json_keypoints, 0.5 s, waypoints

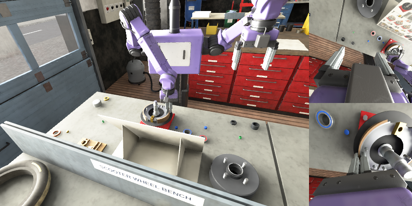R 373 -14 84, 0 0 -100, 15 -99 0, 8. L 508 295 415, 0 0 -100, 0 -100 0, 94. Base. Camera 1104 50 672, -79 -16 -59, -15 99 -7
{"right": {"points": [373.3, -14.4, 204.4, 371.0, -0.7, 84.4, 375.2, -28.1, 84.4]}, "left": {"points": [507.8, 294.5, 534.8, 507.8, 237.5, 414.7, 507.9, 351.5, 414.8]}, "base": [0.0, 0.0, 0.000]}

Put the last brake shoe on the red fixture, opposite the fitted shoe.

{"right": {"points": [373.1, -14.0, 207.4, 370.0, 7.0, 87.4, 376.4, -35.2, 87.4]}, "left": {"points": [507.8, 294.6, 535.1, 507.8, 237.6, 415.1, 507.9, 351.6, 415.1]}, "base": [0.8, 0.0, 0.001]}
